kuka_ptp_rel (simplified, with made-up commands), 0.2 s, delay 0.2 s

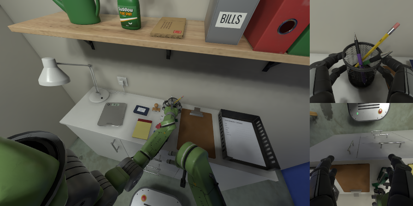R joints -40 -55 70 108 107 150 65, 305 -72 110, 23 -5 -97, 4 100 -4, 126, tips 18 -74 147, 18 74 147, -18 74 147, -18 -74 147. L joints -23 1 25 67 -34 -39 147, 703 42 65, 94 2 -34, 2 -100 0, 75, tips 18 47 146, 18 -44 144, -18 -44 143, -18 47 146. Torso joints 684. Camera 108 20 729, 65 17 -74, 26 -97 0

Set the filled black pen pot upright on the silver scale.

L: GRIP(57.3)
L: SET_thumb({thumb_x 0.0, thumb_y -9.7, thumb_z -0.6})
L: SET_index({index_x 0.0, index_y 12.9, index_z -2.5})
L: SET_middle({middle_x 0.0, middle_y 13.3, middle_z -2.7})
L: SET_ring({ring_x 0.0, ring_y -12.8, ring_z -1.7})
